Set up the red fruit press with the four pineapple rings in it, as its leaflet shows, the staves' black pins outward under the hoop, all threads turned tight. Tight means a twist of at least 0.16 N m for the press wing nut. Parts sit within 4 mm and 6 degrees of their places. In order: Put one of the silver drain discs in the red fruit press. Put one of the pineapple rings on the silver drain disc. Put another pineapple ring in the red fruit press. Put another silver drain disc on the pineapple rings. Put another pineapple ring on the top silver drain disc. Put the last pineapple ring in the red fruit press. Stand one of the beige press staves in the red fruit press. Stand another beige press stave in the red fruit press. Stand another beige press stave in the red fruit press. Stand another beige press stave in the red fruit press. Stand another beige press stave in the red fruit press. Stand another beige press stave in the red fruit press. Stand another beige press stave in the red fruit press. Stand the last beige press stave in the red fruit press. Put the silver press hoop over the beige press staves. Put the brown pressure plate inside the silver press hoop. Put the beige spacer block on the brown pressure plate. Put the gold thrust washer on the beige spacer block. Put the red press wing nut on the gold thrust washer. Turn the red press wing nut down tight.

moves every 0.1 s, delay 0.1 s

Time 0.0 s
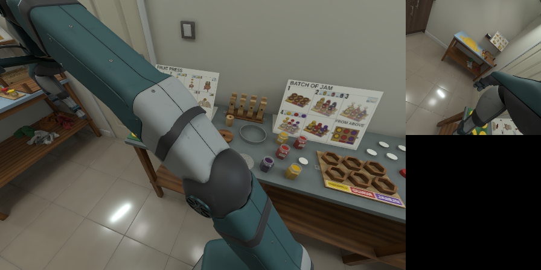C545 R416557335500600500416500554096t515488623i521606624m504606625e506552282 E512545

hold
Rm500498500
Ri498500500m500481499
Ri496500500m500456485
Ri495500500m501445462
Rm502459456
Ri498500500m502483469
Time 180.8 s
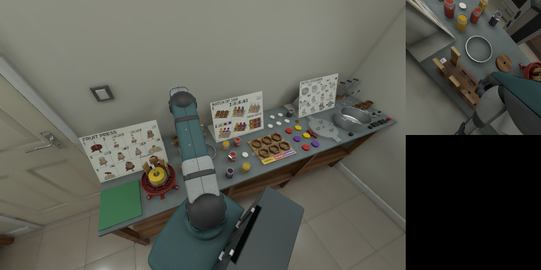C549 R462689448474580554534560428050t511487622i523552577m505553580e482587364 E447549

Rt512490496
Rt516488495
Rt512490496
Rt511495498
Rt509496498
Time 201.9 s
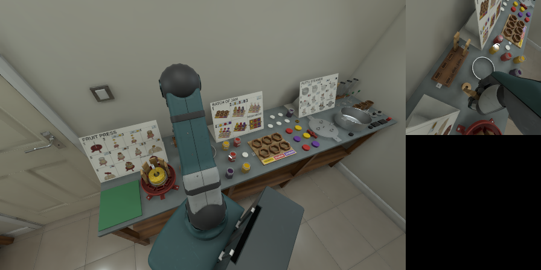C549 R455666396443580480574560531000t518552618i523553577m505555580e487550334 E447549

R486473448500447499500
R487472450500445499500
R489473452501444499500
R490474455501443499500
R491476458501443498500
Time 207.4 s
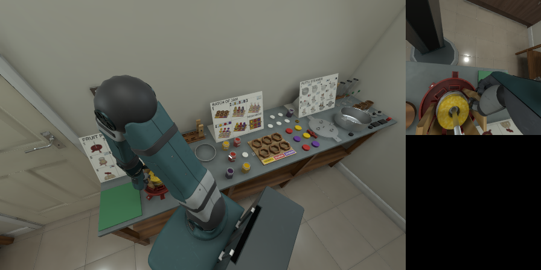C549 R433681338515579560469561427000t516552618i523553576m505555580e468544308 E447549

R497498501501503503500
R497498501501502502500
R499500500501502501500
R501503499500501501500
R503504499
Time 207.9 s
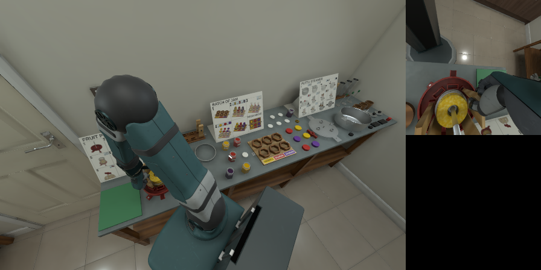C549 R433681339514578561464561430000t516552618i523553576m505555580e468544307 E447549

R504503498
R504503498
R502503499500500500500
R500503500
hold
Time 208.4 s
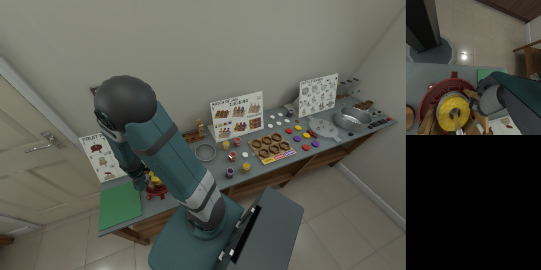C549 R434683338514578561464561430000t516552618i523553577m505555580e467544308 E447549

R499500500
hold
R500500500
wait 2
R498501502499500498500t501502499m500499500
R497502504497500496500
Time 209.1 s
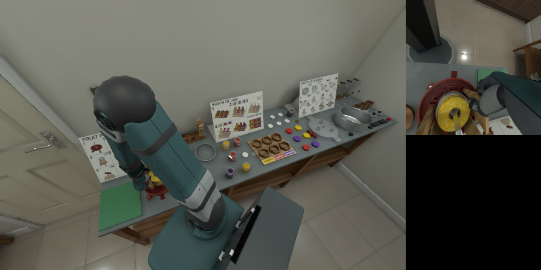C549 R434683338514578561464561430000t516552618i523553577m505555580e467545308 E447549

R497504505497500495500
R497505505497500495500t501503499
R498507504498500496500
R499508503499500498500t501502499
R500506502
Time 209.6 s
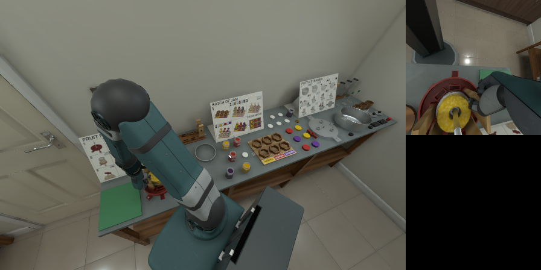C549 R432686340521580557469560427000t517550619i523553577m505555580e462548312 E447549

hold
hold
hold
Rt500495502
Rt499495502
Rt499495502
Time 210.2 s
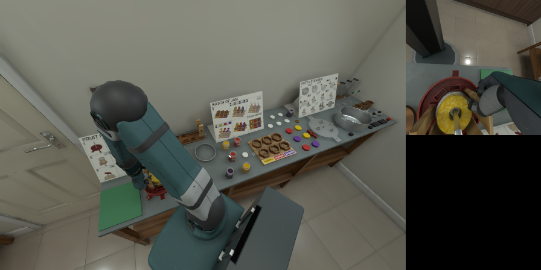C549 R432687340521580557469560427000t517546620i523552577m505554580e461549312 E447549

Rt499496501
Rm500501500
Rt500497501
Rt500497501
hold
Rt500498500
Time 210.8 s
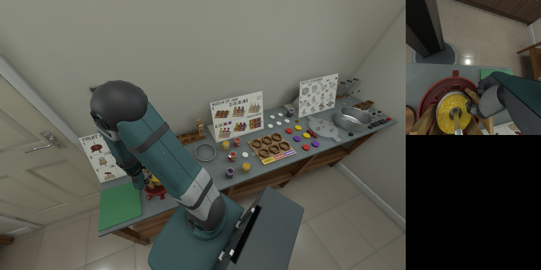C549 R432687340521580557469560427000t516540622i523552576m505555580e461549312 E447549

Rt500498500
Rt500498500
hold
R500498500t499496502
R500489500
R500478500500501500500
R502464502500506500500t500498501
R504455506499514500500
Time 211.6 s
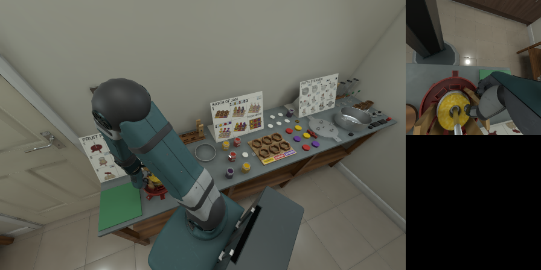C549 R433677341523580556466560428004t515535624i523552576m505555580e468544308 E447549

R509461513499531500500
R513473521499548500500
R514485525499556500500
R514493526499557500500
R513499525499556500500
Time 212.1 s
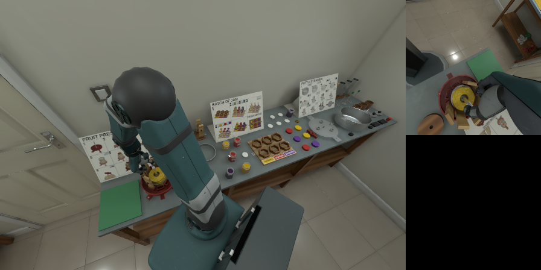C549 R439664348554580525426559468005t515534624i523552576m505555580e478541309 E447549

R513502526499556500500
R512505528500557500500
R513508529500557500500
R513510530500556500500
R513510531500556501500
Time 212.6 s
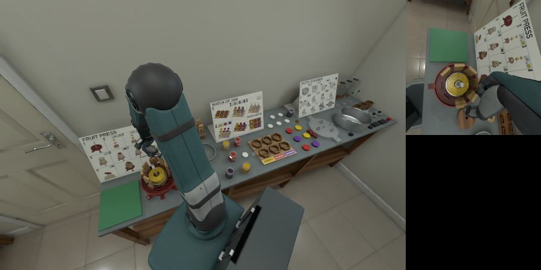C549 R447667362544580459442560555005t515534624i523552576m505555580e479544321 E447549

R513511533500556501500
R515511535500556500500
R516511537500556500500
R517512538501557500500
R519512538501556500500
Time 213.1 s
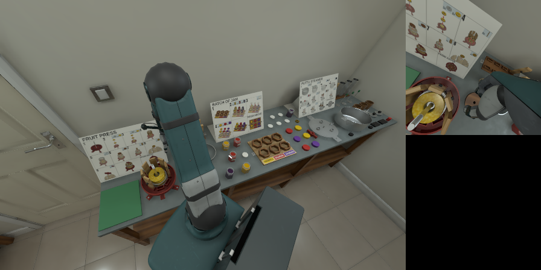C549 R452672379492580440511560579005t515534624i523552576m505555580e483550333 E447549

R521512540501556500500
R524512542501557500500
R526512544500557500500
R528512545500556500500
R530512546501556500500
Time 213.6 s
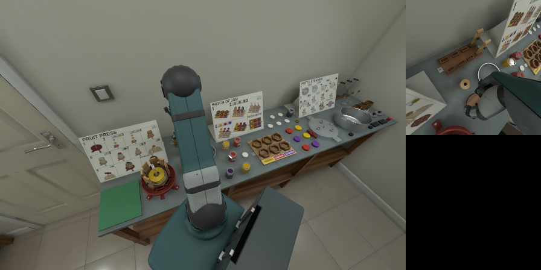C549 R462679403444580478575560528005t515534624i523552576m505555580e488557344 E447549

R533512547501555500500
R535512547500554500500
R536512547500552500500
R536512545501550500500
R535512540501544500500
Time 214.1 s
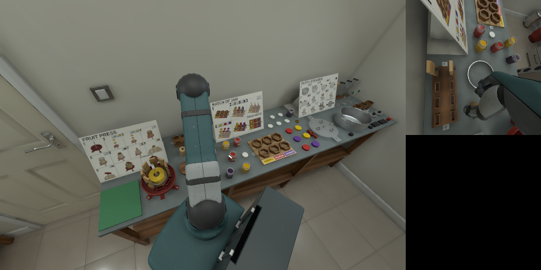C549 R481685431452580535564560452005t515534624i523552576m505555580e495571357 E447549

R531511534500537500500
R523508524500527500500
R514504514501517500500
R507501507501509500500
R503501503
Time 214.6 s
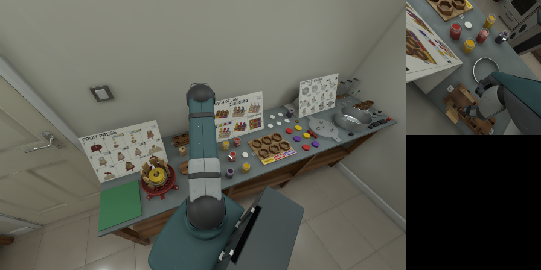C549 R495689446477580555531560426005t515534624i523552576m505555580e499581363 E447549

hold
R500500500500500500500
hold
hold
hold
R499509501
